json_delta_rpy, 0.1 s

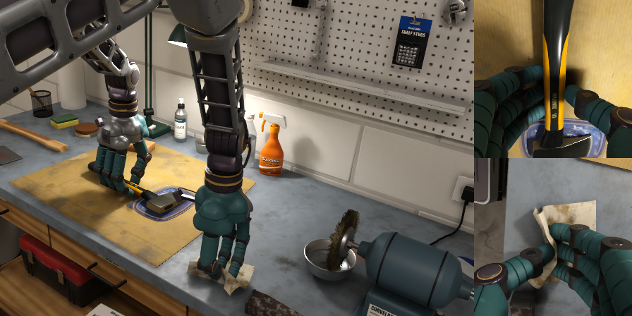R 718 -156 28, -1 1 -100, 98 21 -1, 0, tips 0 -12 229, 37 7 231, 0 16 234, -37 8 231. L 860 302 37, 0 0 -100, 100 0 0, 28, tips 0 32 231, 37 -25 234, 0 -25 234, -37 -25 234. Camera -4 -649 755, 76 48 -44, 56 -83 6

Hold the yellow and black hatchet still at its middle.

{"right": {"middle": {"middle_x": 0.0, "middle_y": -0.9, "middle_z": 0.2}, "ring": {"ring_x": 0.0, "ring_y": -1.4, "ring_z": 0.0}}, "left": {"grip": 0.07}}
